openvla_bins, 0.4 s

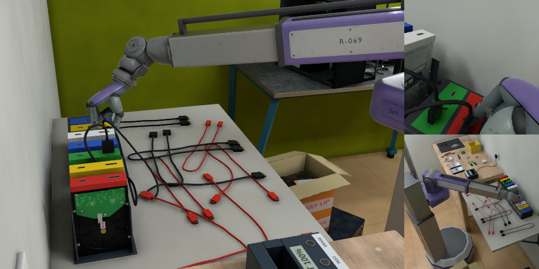R -244 -3 1177, 8 99 7, -94 10 -31, 0, tips 19 35 120, 16 69 123, 7 33 70, -8 29 63, -17 31 56. Base. Camera 604, 2 -90 -43

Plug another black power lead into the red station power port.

126 124 127 128 128 128 6 129 126 128 128 129 128 128 128 128 128 128 128 128 128 129 128 128 128
